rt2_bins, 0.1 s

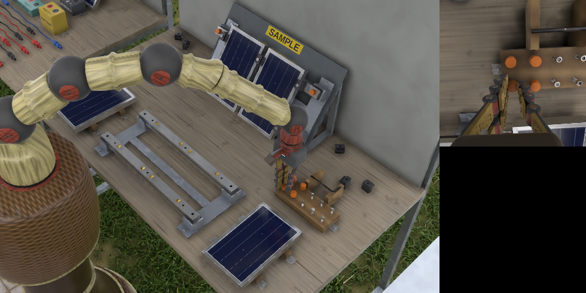R 639 -466 64, -1 1 -100, 1 -100 -1, 15. Base. Camera -291 -1207 1475, 45 51 -73, 75 -66 0

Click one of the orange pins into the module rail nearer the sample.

0 128 128 133 128 128 128 255 128 128 128
